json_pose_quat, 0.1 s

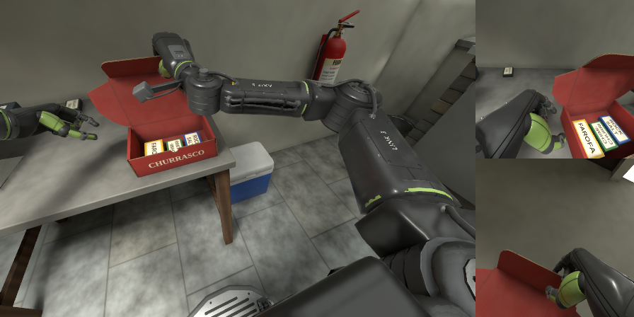R 636 -31 265, 84 26 -48, 49 -1 87, 12, tips 15 28 123, 15 68 125, 7 43 69, -10 40 61, -22 39 55. L 597 180 138, 4 -70 -71, -100 -5 -1, 27, tips 15 -18 124, 16 -76 125, 6 -43 73, -10 -40 65, -21 -39 59. Base. Camera 97 -29 426, 65 -26 -72, -38 -93 0
{"right": {"position": [0.636, -0.031, 0.265], "rotation": [0.272, 0.563, 0.649, 0.433], "gripper": 0.012, "thumb": [0.015, 0.028, 0.123], "index": [0.015, 0.068, 0.125], "middle": [0.007, 0.043, 0.069], "ring": [-0.010, 0.040, 0.061], "little": [-0.022, 0.039, 0.055]}, "left": {"position": [0.597, 0.180, 0.138], "rotation": [0.259, 0.670, -0.639, 0.276], "gripper": 0.027, "thumb": [0.015, -0.018, 0.124], "index": [0.016, -0.076, 0.125], "middle": [0.006, -0.043, 0.073], "ring": [-0.010, -0.040, 0.065], "little": [-0.021, -0.039, 0.059]}, "base": [0.000, 0.000, 0.000]}

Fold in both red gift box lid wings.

{"right": {"position": [0.626, -0.039, 0.280], "rotation": [0.221, 0.589, 0.667, 0.399], "gripper": 0.021, "thumb": [0.015, 0.021, 0.124], "index": [0.015, 0.073, 0.126], "middle": [0.007, 0.043, 0.073], "ring": [-0.010, 0.040, 0.063], "little": [-0.021, 0.039, 0.058]}, "left": {"position": [0.621, 0.203, 0.173], "rotation": [0.272, 0.679, -0.609, 0.307], "gripper": 0.028, "thumb": [0.015, -0.017, 0.124], "index": [0.015, -0.076, 0.125], "middle": [0.006, -0.044, 0.074], "ring": [-0.010, -0.040, 0.066], "little": [-0.021, -0.039, 0.060]}}
